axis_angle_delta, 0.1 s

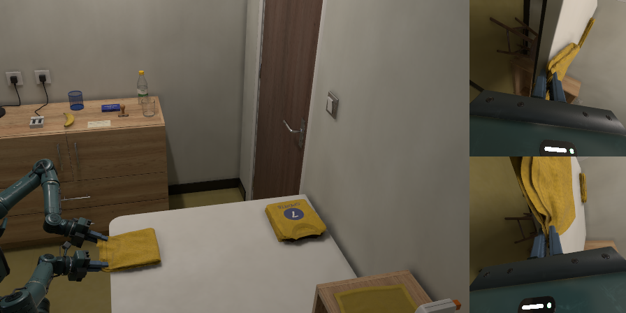R 507 -68 796, 89 21 -40, 41 -1 91, 7. L 509 84 793, 89 -20 -40, 41 -1 91, 8. Base. Camera 620 -1454 2077, 22 83 -51, 97 -24 3

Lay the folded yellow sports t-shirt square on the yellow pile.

right position: -1.2 0.0 0.1; rotation: 0.36 0.82 -0.45 0.1; gripper: 0.4
left position: -1.3 0.1 0.1; rotation: 0.23 0.97 -0.07 0.3; gripper: 0.5
base: 0.0 0.0 0.0
